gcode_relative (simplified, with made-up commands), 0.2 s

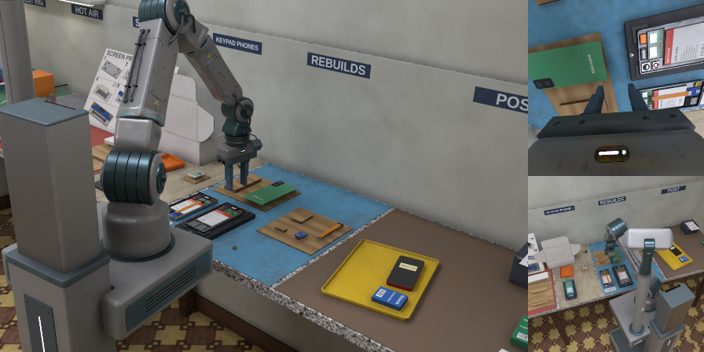R 512 47 62, 0 -1 -100, -97 24 0, 43. Base. Camera -773 -832 771, 78 48 -40, 54 -84 3

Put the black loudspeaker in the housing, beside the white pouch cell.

G91 G1 X46.1 Y15.0 Z0.6 A0.0 B0.1 C-4.5 S43.3
